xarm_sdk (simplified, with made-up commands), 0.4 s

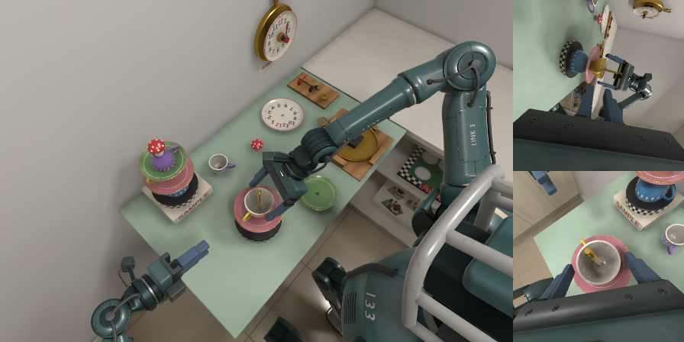R 425 -13 938, 24 56 -79, 92 -40 0, 93. L 433 178 962, -4 -97 -26, -1 -26 97, 18. Base. Camera 229 232 1608, 34 -38 -86, -73 -68 1
right.set_servo_cartesian([425.1, -13.3, 938.0, 179.9, -37.5, 66.5])
right.set_gripper_position(715)
left.set_servo_cartesian([433.1, 178.3, 962.0, 104.8, -0.2, -2.3])
left.set_gripper_position(142)
base.move(0.0, 0.0, 0.0)

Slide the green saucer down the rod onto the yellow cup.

right.set_servo_cartesian([414.7, -54.8, 955.2, 188.7, -33.1, 61.6])
right.set_gripper_position(702)
left.set_servo_cartesian([432.8, 177.8, 962.0, 104.8, -0.2, -2.3])
base.move(0.1, -0.2, 0.0)
